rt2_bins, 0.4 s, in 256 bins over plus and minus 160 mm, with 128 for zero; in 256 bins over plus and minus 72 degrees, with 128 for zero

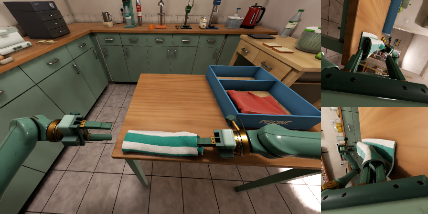R 408 -99 42, 14 90 -42, 20 -44 -88, 9. L 418 198 67, 17 -95 -27, 5 -26 96, 60. Base. Head 3 46. Camera 231 4 396, 70 4 -72, 5 -100 0

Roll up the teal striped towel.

0 128 128 128 128 128 128 242 128 128 128 136 93 117 117 128 128 128 128 128
